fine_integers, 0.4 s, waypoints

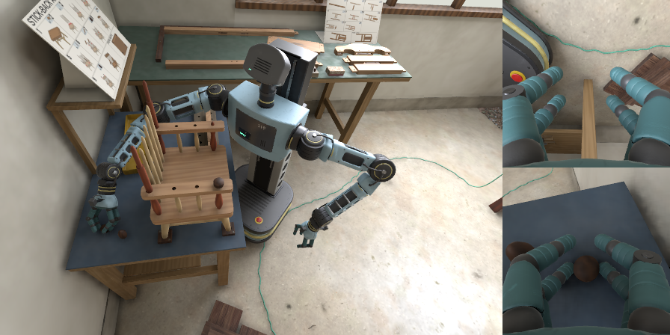R 732 -271 650, 67 38 -64, 49 -87 0, 19, tips 19 -18 131, 19 17 131, -19 22 131, -19 -22 132. L 197 380 444, 15 -15 -98, 71 71 0, 50, tips 19 33 131, 19 -33 131, -19 -33 131, -19 33 131. Base. Camera 807 381 1595, -56 -30 -77, -56 82 9
73241,-27106,65024,-25806,-6691,-12008,1873,1859,-1827,13093,1857,1666,13149,-1857,2196,13149,-1857,-2189,13160,19705,38033,44390,11276,27225,-1208,4960,1857,3313,13135,1857,-3267,13128,-1857,-3272,13128,-1857,3273,13126,0,0,0

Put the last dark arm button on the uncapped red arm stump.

73214,-27149,65048,-25753,-6767,-12034,237,1859,-1016,13194,1857,725,13134,-1857,2146,13116,-1857,-2248,13080,19663,38013,44361,11274,27224,-1213,4946,1857,3327,13136,1857,-3285,13132,-1857,-3285,13132,-1857,3293,13128,7,7,2
